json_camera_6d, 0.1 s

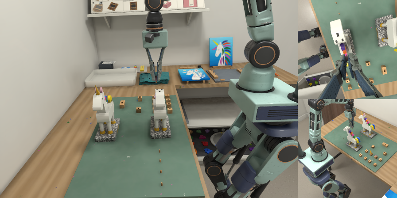R 30 -99 856, 5 90 43, -100 4 2, 8. Base. Camera 547, -4 -91 -42
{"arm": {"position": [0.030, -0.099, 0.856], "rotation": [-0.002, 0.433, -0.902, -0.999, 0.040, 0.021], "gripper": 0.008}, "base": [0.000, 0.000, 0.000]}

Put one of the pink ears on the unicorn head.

{"arm": {"position": [0.031, -0.096, 0.823], "rotation": [-0.001, 0.429, -0.903, -0.999, 0.043, 0.022], "gripper": 0.000}, "base": [0.000, 0.000, 0.000]}
